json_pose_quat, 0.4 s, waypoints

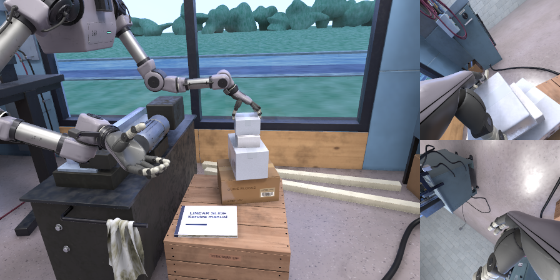R 366 -491 895, 83 -37 42, 33 -28 -90, 88, tips 15 -5 124, 25 98 125, 5 98 126, -15 99 121, -38 95 107. L 612 282 719, -2 1 -100, -100 -7 1, 96, tips 15 7 123, 28 -122 114, 5 -122 117, -18 -122 112, -41 -106 100. Base. Camera 561 -1057 1143, -9 92 -37, 100 8 -4
{"right": {"position": [0.366, -0.491, 0.895], "rotation": [0.416, -0.322, 0.434, -0.731], "gripper": 0.088, "thumb": [0.015, -0.005, 0.124], "index": [0.025, 0.098, 0.125], "middle": [0.005, 0.098, 0.126], "ring": [-0.015, 0.099, 0.121], "little": [-0.038, 0.095, 0.107]}, "left": {"position": [0.612, 0.282, 0.719], "rotation": [0.002, 0.730, -0.683, -0.009], "gripper": 0.096, "thumb": [0.015, 0.007, 0.123], "index": [0.028, -0.122, 0.114], "middle": [0.005, -0.122, 0.117], "ring": [-0.018, -0.122, 0.112], "little": [-0.041, -0.106, 0.100]}, "base": [0.000, 0.000, 0.000]}

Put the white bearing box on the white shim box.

{"right": {"position": [0.367, -0.491, 0.895], "middle": [0.005, 0.099, 0.125], "ring": [-0.015, 0.098, 0.121], "little": [-0.038, 0.097, 0.106]}, "left": {"position": [0.612, 0.283, 0.724], "rotation": [0.000, 0.730, -0.683, -0.008], "thumb": [0.018, -0.038, 0.122], "index": [0.032, -0.103, 0.122], "middle": [0.005, -0.110, 0.120], "ring": [-0.022, -0.114, 0.115], "little": [-0.041, -0.107, 0.100]}}
